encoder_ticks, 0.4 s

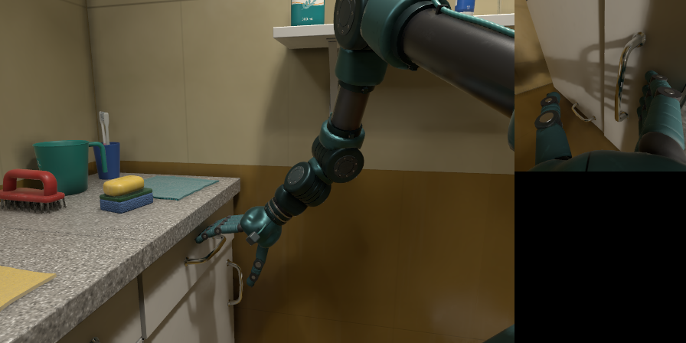R joints 18 61 100 -39 -3 -58, 700 -5 693, 50 50 -71, 50 50 71, 126, tips 0 -76 144, 35 73 147, 12 75 146, -12 75 146, -35 75 146. Camera -31 348 1049, 85 -50 -20, -51 -86 -1
2258,2739,3181,1600,2010,1393,126,0,-76,144,35,73,147,12,75,146,-12,75,146,-35,75,146

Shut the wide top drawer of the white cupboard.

2244,2742,3166,1607,2010,1409,126,0,-77,145,35,75,147,12,74,146,-12,74,146,-35,74,146
